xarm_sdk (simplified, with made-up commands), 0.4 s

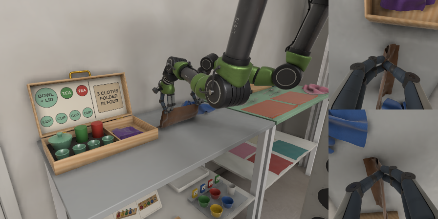R 564 -111 954, 0 -1 -100, -100 2 0, 0, tips 0 -8 144, 12 3 146, -12 4 146. L 570 105 954, 0 0 -100, 100 2 0, 0, tips 0 8 145, 12 -5 147, -12 -3 147. Base. Camera -192 709 1290, 75 -58 -32, -61 -79 -1
right.set_servo_cartesian([564.4, -110.9, 953.8, 180.0, -0.3, -90.9])
right.set_gripper_position(0)
right.move_thumb(0.0, -8.4, 144.3)
right.move_index(11.5, 2.6, 145.7)
right.move_middle(-11.5, 3.7, 146.3)
left.set_servo_cartesian([569.7, 105.4, 954.5, 179.8, 0.1, 90.9])
left.set_gripper_position(0)
left.move_thumb(0.0, 8.3, 145.2)
left.move_index(11.5, -4.7, 146.5)
left.move_middle(-11.5, -2.5, 146.8)
base.move(0.0, 0.0, 0.0)

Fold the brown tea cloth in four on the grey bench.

right.set_servo_cartesian([537.7, -111.4, 924.8, 180.0, -0.4, -91.0])
right.move_thumb(0.0, 12.5, 133.0)
right.move_index(11.5, -12.2, 137.9)
right.move_middle(-11.5, -13.2, 137.3)
left.set_servo_cartesian([546.8, 105.1, 925.4, 179.8, 0.1, 90.9])
left.move_thumb(0.0, -15.6, 131.9)
left.move_index(11.5, 13.2, 136.8)
left.move_middle(-11.5, 17.0, 136.1)
base.move(0.1, -0.2, 0.0)
